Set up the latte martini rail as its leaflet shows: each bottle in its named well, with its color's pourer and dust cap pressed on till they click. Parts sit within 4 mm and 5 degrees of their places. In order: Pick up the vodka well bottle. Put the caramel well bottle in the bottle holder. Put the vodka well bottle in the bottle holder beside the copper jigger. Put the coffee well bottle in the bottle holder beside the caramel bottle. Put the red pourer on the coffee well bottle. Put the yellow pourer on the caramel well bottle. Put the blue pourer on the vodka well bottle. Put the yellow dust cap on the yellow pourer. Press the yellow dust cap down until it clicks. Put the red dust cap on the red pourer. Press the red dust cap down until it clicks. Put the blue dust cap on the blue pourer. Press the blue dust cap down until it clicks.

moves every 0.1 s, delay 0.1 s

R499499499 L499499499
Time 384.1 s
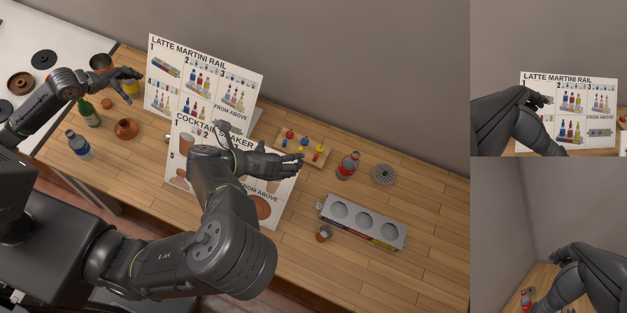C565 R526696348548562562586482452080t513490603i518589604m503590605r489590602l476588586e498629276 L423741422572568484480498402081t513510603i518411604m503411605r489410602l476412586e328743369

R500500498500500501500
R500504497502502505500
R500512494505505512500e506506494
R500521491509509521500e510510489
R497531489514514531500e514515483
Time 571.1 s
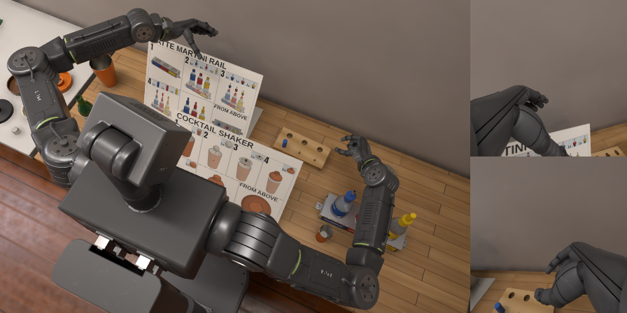C565 R579761385437565542555500583015t513520605i513559605m505536562r492534556l482533550e567731278 L479719446569565468458500409081t513510603i518411604m503410605r489410602l477412586e373694402

R446527536500485499500
R451536533500486499500
R458545528500489499500
R468551520500492499500
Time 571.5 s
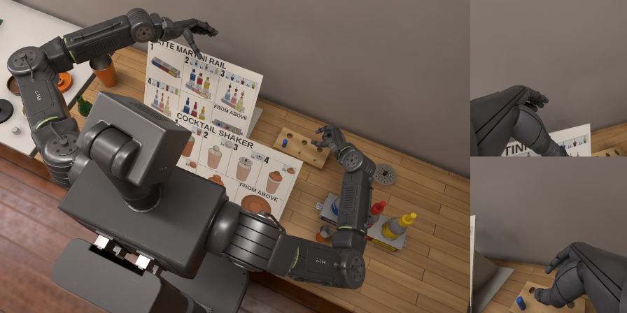C565 R563770396432567531541500591015t513520605i513559605m505536562r492534556l482533550e562738289 L479719446569565468458500409081t513510603i518411604m503410605r489410602l477412586e373694402

R478551513500495499500
R488544506
R494535502
R498522499
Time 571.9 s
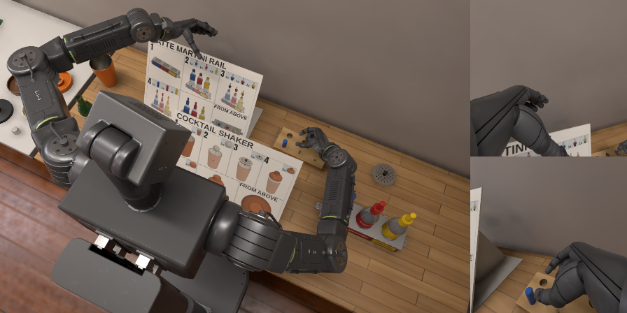C565 R554785402430567526534500594015t513520605i513559605m505536562r492534556l482533550e555744298 L479719446569565468458500409081t513510603i518411604m503410605r489410602l477412586e372694402

R499511499
hold
hold
hold
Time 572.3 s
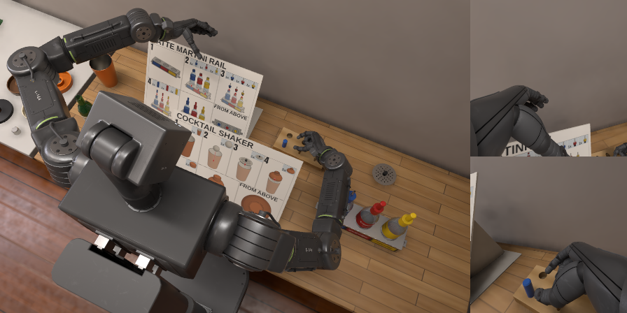C565 R554791402430567526534500594015t513520605i513559605m505536562r492534556l482533550e553746300 L479719446569565468458500409081t513510603i518411604m503410605r489410602l477412586e372694402

hold
hold
hold
R501499499
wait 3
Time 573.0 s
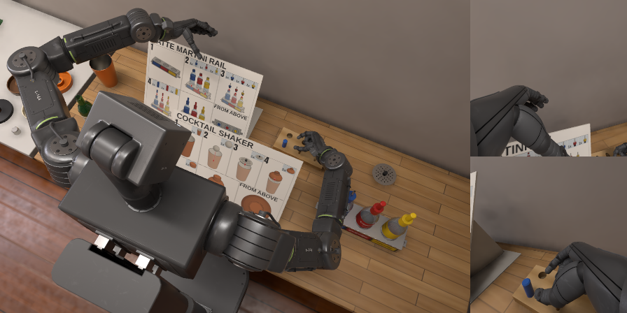C565 R554791402431567526534500594015t513520605i513559605m505536562r492534556l482533550e553746300 L479719446569565468458500409081t513510603i518411604m503410605r489410602l477412586e373694402

hold
R494503501
R489508503
R483513505499499500500
R481515505
R482514505
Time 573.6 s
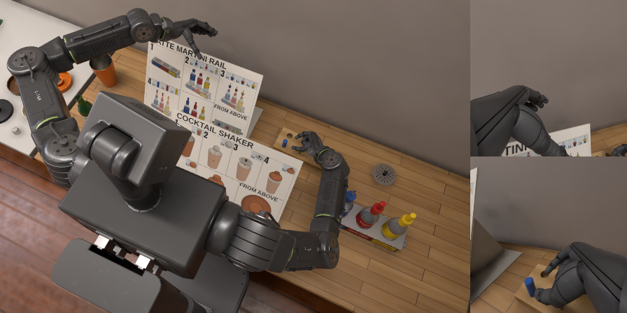C565 R552793403431567525534500594015t513520605i513559605m505536562r492534556l482533550e552747301 L479719446569565468458500409081t513510603i518411604m503410605r489410602l477412586e373694402

R483513505
R486511504
R487510504
R491507502
